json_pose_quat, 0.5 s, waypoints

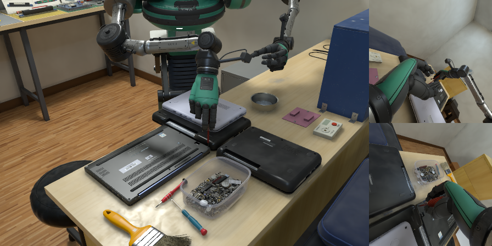R 582 5 101, -9 -3 -100, 97 -23 -8, 9, tips 16 33 124, 23 58 125, 6 58 124, -10 43 56, -22 42 51. L 363 211 207, 36 -93 -2, -93 -36 -3, 42, tips 15 -18 124, 23 -75 126, 6 -75 125, -10 -40 66, -21 -39 60. Base. Camera 1373 -137 584, -85 8 -51, 11 99 -2
{"right": {"position": [0.582, 0.005, 0.101], "rotation": [0.014, -0.782, -0.622, 0.044], "gripper": 0.009, "thumb": [0.016, 0.033, 0.124], "index": [0.023, 0.058, 0.125], "middle": [0.006, 0.058, 0.124], "ring": [-0.010, 0.043, 0.056], "little": [-0.022, 0.042, 0.051]}, "left": {"position": [0.363, 0.211, 0.207], "rotation": [0.385, 0.584, -0.412, 0.584], "gripper": 0.042, "thumb": [0.015, -0.018, 0.124], "index": [0.023, -0.075, 0.126], "middle": [0.006, -0.075, 0.125], "ring": [-0.010, -0.040, 0.066], "little": [-0.021, -0.039, 0.060]}, "base": [0.000, 0.000, 0.000]}

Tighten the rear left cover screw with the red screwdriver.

{"right": {"position": [0.580, 0.007, 0.101], "rotation": [-0.005, -0.352, -0.935, 0.039], "gripper": 0.001, "thumb": [0.016, 0.048, 0.119], "index": [0.023, 0.052, 0.124], "middle": [0.005, 0.050, 0.121], "ring": [-0.010, 0.044, 0.056], "little": [-0.021, 0.042, 0.050]}, "left": {"thumb": [0.015, -0.018, 0.125], "ring": [-0.010, -0.041, 0.066]}, "base": [0.000, 0.000, 0.001]}
